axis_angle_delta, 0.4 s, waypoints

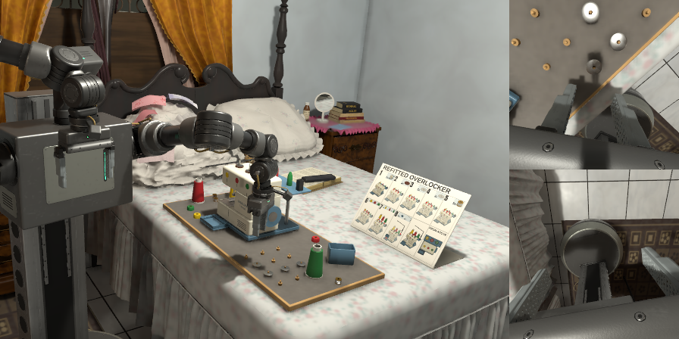R 371 -110 1118, 0 0 -100, 0 -100 0, 110. L 434 463 839, 0 0 -100, 31 -95 0, 44. Base. Camera 1430 -672 1529, -64 70 -30, 72 69 7

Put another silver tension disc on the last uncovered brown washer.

right position: 0.0 0.0 0.0
left position: 0.0 0.1 -12.0; rotation: 0.19 -0.98 -0.08 0.3
